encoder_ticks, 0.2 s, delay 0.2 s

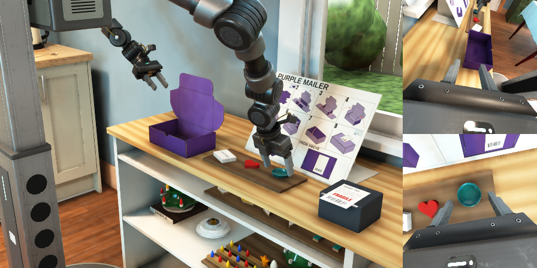R joints 50 58 -106 75 -17 -14 103, 469 -514 46, 35 -1 -94, -1 -100 1, 81. L joints 70 35 -124 82 2 28 54, 499 116 182, -2 -84 -53, -100 2 0, 44. Torso joints 926. Base. Camera -579 -1349 634, 62 71 -34, 75 -66 -1
2622,2706,842,2907,1859,1884,3223,81,2840,2444,637,2979,2065,2368,2665,44,926,0,0,2048

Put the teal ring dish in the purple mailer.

2599,2669,846,2838,1877,1912,3217,81,2839,2444,637,2978,2065,2369,2666,44,927,0,0,2048
